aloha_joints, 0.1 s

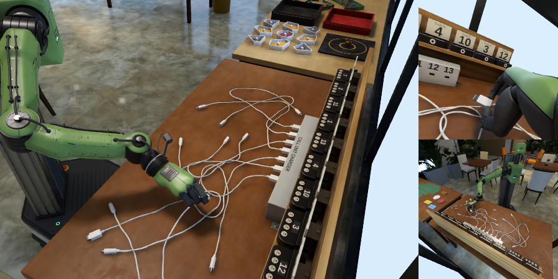R joints -10 71 83 -44 104, 492 -686 847, 49 -30 -82, 33 -80 50, 6, tips 18 32 106, 18 61 109, 7 45 63, -11 44 56. Torso joints 589. Base. Camera 370 -1219 1536, 19 73 -65, 97 -25 1
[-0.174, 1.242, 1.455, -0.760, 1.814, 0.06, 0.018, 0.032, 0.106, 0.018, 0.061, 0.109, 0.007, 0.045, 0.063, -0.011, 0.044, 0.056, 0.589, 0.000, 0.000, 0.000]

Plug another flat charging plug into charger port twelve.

[-0.078, 1.170, 1.489, -0.953, 1.815, 0.00, 0.020, 0.047, 0.098, 0.022, 0.045, 0.098, 0.007, 0.045, 0.063, -0.011, 0.044, 0.056, 0.589, 0.000, 0.000, 0.000]
